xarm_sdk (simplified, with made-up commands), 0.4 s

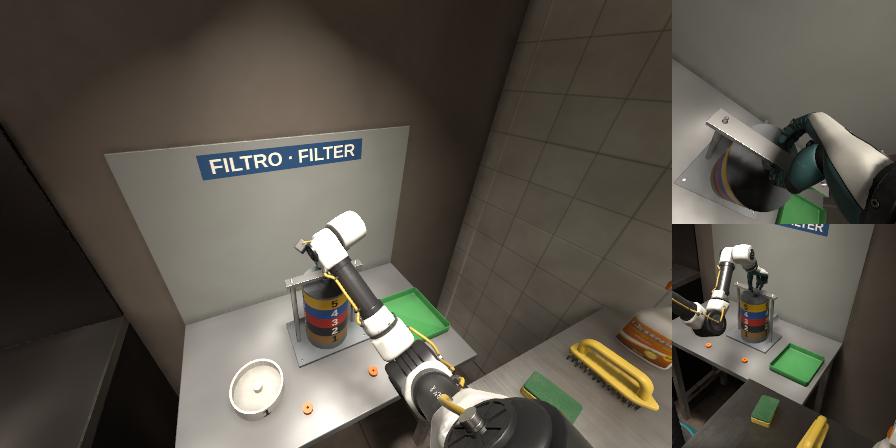R 522 -393 287, -1 0 -100, 97 -26 -1, 41, tips 15 19 124, 24 75 125, 6 75 126, -10 40 66, -21 39 60. Base. Camera 62 -62 790, 66 -54 -52, -63 -78 0
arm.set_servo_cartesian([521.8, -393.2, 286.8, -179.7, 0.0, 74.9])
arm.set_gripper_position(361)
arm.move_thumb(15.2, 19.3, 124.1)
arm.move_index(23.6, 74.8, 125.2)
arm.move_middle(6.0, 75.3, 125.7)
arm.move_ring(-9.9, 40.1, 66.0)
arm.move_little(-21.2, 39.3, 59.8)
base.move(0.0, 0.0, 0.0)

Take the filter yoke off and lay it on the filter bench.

arm.set_servo_cartesian([521.7, -393.7, 282.7, -179.8, 0.1, 74.9])
arm.set_gripper_position(95)
arm.move_thumb(15.7, 28.8, 123.5)
arm.move_index(23.3, 62.3, 125.0)
arm.move_middle(6.6, 63.8, 124.5)
arm.move_ring(-9.9, 40.4, 65.8)
arm.move_little(-20.9, 39.1, 59.2)
base.move(-0.1, -0.2, 0.0)
